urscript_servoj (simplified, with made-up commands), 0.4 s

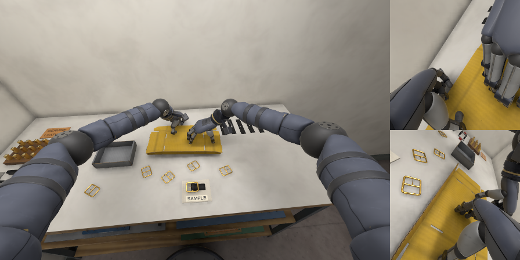R joints 75 20 -94 60 118 -53 -66, 599 -33 14, 2 2 -100, 0 100 2, 96, tips 16 -8 124, 21 101 125, 4 104 125, -13 102 122, -28 101 104. L joints 70 20 -83 60 63 -49 21, 686 85 8, -6 3 -100, -91 42 7, 35, tips 16 -13 109, 15 -83 111, 7 -43 75, -10 -40 66, -22 -39 60. Torso joints 727. Base. Head 0 46. Camera 124 -2 580, 70 0 -72, 0 -100 0
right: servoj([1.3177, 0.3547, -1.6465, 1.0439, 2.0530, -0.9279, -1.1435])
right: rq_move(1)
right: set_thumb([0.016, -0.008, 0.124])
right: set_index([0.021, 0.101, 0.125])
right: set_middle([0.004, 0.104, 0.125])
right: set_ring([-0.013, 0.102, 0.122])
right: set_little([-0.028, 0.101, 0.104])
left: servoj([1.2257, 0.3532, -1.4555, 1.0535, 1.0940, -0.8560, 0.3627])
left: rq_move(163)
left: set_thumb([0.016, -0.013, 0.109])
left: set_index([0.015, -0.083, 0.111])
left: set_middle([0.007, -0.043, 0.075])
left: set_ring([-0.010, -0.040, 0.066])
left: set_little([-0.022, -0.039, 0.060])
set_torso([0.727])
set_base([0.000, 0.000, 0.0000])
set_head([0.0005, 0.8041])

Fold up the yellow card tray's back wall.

right: servoj([1.2912, 0.3090, -1.6724, 0.9680, 2.0381, -0.9389, -1.1529])
right: rq_move(19)
right: set_thumb([0.015, -0.003, 0.125])
right: set_index([0.021, 0.102, 0.125])
right: set_middle([-0.002, 0.111, 0.126])
right: set_little([-0.028, 0.100, 0.104])
left: servoj([1.2246, 0.3585, -1.4566, 1.0704, 1.0976, -0.8626, 0.3628])
left: rq_move(175)
left: set_index([0.016, -0.075, 0.109])
left: set_ring([-0.010, -0.040, 0.067])
left: set_little([-0.021, -0.039, 0.060])
set_torso([0.726])
set_base([0.000, 0.000, 0.0008])
